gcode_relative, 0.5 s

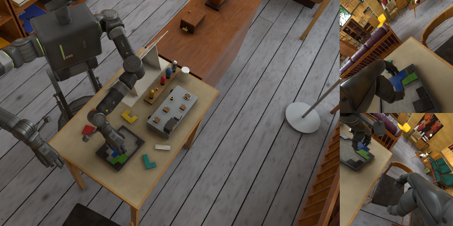R 508 -321 156, 1 0 -100, 94 34 1, 61, tips 15 9 125, 24 84 125, 6 85 125, -9 40 66, -21 39 60. L 570 -48 83, 1 2 -100, -91 -41 -2, 50, tips 15 -14 124, 24 -79 125, 6 -79 125, -10 -42 56, -22 -42 51. Base. Camera 1139 -256 1495, -37 35 -86, 54 84 10

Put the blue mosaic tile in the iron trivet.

T1 G91 G1 X0.2 Y0.4 Z0.2
T2 G91 G1 X-14.0 Y-13.7 Z-39.6 A0.3 B0.3 C-1.6 S35.4
M100 (base) 0.3 0.2 0.0
